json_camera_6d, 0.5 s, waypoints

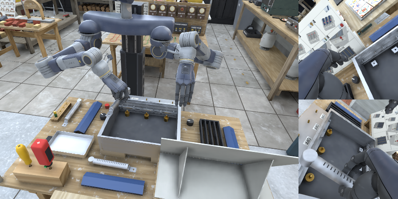R -144 -2 919, -4 79 61, 94 24 -24, 19, tips 16 28 124, 24 63 125, 7 62 125, -10 43 56, -22 42 50. L 129 -20 821, -3 80 61, 15 -59 79, 96, tips 15 12 123, 21 -106 124, 4 -106 125, -13 -107 122, -28 -104 102. Base. Camera 761, 4 -79 -61
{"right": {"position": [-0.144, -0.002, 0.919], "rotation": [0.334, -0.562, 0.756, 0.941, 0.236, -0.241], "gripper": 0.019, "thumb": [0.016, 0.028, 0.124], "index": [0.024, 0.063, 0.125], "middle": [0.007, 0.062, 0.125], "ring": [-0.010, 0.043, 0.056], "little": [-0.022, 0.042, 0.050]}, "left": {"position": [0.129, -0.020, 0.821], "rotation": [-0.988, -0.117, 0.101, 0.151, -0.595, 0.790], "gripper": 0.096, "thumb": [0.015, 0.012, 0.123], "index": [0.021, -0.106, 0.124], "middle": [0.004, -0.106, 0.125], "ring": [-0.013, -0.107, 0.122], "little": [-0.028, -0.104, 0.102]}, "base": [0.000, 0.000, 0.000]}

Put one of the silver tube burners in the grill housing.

{"right": {"position": [-0.051, 0.050, 0.910], "rotation": [0.192, -0.592, 0.782, 0.981, 0.146, -0.130], "gripper": 0.005, "thumb": [0.016, 0.045, 0.119], "index": [0.023, 0.054, 0.122], "middle": [0.006, 0.054, 0.121], "ring": [-0.010, 0.043, 0.055], "little": [-0.022, 0.042, 0.050]}, "left": {"position": [0.130, -0.019, 0.821], "rotation": [-0.988, -0.118, 0.100, 0.151, -0.595, 0.790], "gripper": 0.096, "thumb": [0.015, 0.012, 0.123], "index": [0.021, -0.106, 0.124], "middle": [0.004, -0.106, 0.125], "ring": [-0.013, -0.107, 0.122], "little": [-0.028, -0.104, 0.102]}, "base": [0.000, 0.000, 0.000]}
